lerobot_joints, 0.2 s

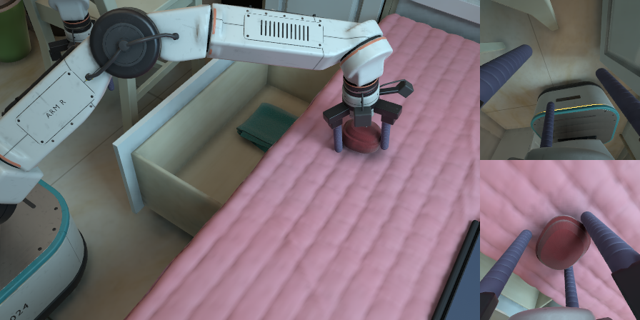R joints 129 17 -52 55 57 -80 -31, 651 -708 470, 19 -15 -97, -2 -99 15, 92. L joints 123 20 67 104 93 88 -132, 513 -16 384, 0 0 -100, 0 -100 0, 116. Torso joints 81. Camera -45 -853 1179, 53 35 -77, 57 -82 2
{"right_j1.pos": 129.1, "right_j2.pos": 16.6, "right_j3.pos": -52.2, "right_j4.pos": 54.6, "right_j5.pos": 56.8, "right_j6.pos": -79.8, "right_j7.pos": -30.5, "right_grip.pos": 79, "left_j1.pos": 123.2, "left_j2.pos": 20.1, "left_j3.pos": 66.8, "left_j4.pos": 104.3, "left_j5.pos": 92.8, "left_j6.pos": 87.7, "left_j7.pos": -132.0, "left_grip.pos": 100, "t1.pos": 80.6}

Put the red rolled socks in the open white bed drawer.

{"right_j1.pos": 129.1, "right_j2.pos": 16.4, "right_j3.pos": -52.2, "right_j4.pos": 55.1, "right_j5.pos": 56.7, "right_j6.pos": -78.9, "right_j7.pos": -31.1, "right_grip.pos": 45, "left_j1.pos": 123.2, "left_j2.pos": 20.0, "left_j3.pos": 66.8, "left_j4.pos": 104.2, "left_j5.pos": 92.8, "left_j6.pos": 87.7, "left_j7.pos": -132.0, "left_grip.pos": 100, "t1.pos": 80.5}
